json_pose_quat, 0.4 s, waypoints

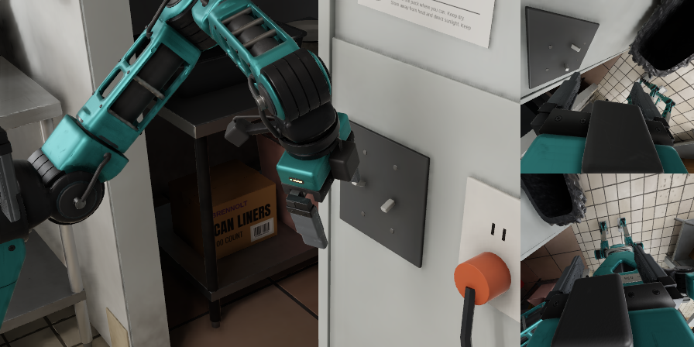R 280 44 1294, 0 0 -100, 0 -100 0, 94. L 346 460 1193, -17 39 -90, 37 -82 -43, 94. Camera 960 -57 1661, -73 49 -47, 57 82 -4
{"right": {"position": [0.280, 0.044, 1.294], "rotation": [0.000, -1.000, 0.000, 0.000], "gripper": 0.094}, "left": {"position": [0.346, 0.460, 1.193], "rotation": [0.214, -0.954, -0.206, 0.044], "gripper": 0.094}}

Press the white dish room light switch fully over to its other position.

{"left": {"position": [0.346, 0.441, 1.211], "rotation": [0.212, -0.954, -0.207, 0.045]}}
